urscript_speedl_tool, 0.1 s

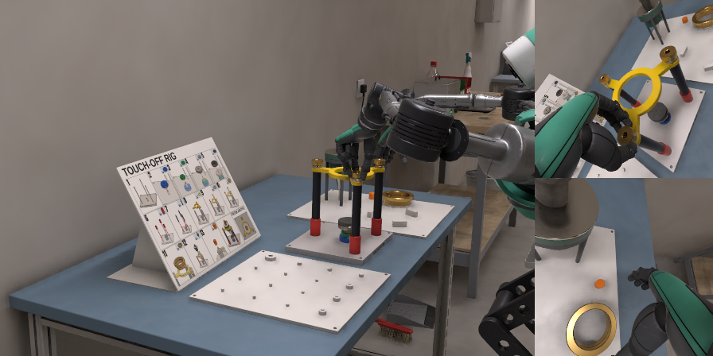R 400 475 2108, 15 95 -29, -43 33 84, 96, tips 15 -24 116, 21 117 117, 4 118 118, -12 118 115, -28 112 97. L 222 375 1591, -1 100 0, 48 0 -88, 21, tips 16 -28 124, 24 -64 125, 5 -63 125, -10 -43 56, -22 -41 51. Base. Camera 587, 0 24 97, 100 -1 0

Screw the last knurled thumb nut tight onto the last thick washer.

speedl(in_tool([-0.001, 0.041, 0.121, 0.00, 0.00, 0.00]), a=5) # right
rq_move(0) # right
set_thumb([0.000, 0.021, 0.011]) # right
set_index([0.000, -0.035, 0.021]) # right
set_middle([0.000, -0.032, 0.016]) # right
set_ring([0.000, -0.031, 0.016]) # right
set_little([0.003, -0.042, 0.026]) # right
speedl(in_tool([0.002, 0.003, -0.005, 0.00, 0.00, 0.00]), a=5) # left
rq_move(197) # left
set_thumb([0.017, 0.048, 0.011]) # left
set_index([0.001, -0.025, 0.005]) # left
set_middle([-0.005, -0.025, 0.005]) # left
set_ring([0.000, 0.000, 0.000]) # left
set_little([0.000, 0.000, 0.000]) # left
set_base([0.000, 0.000, 0.00])
